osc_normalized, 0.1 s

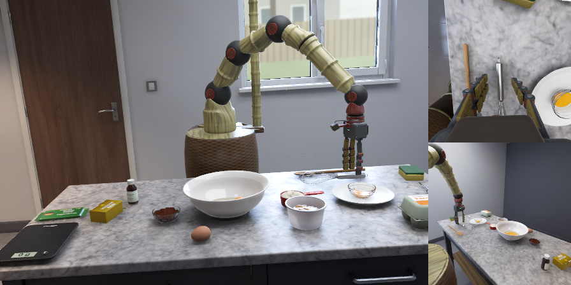R 466 503 950, -1 -1 -100, 99 14 -1, 60. Camera 1870 -33 1401, -98 0 -22, 2 100 -6

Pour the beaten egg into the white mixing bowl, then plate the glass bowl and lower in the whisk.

[-0.001, -0.001, -0.042, 0.000, 0.000, 0.000, 0.31]
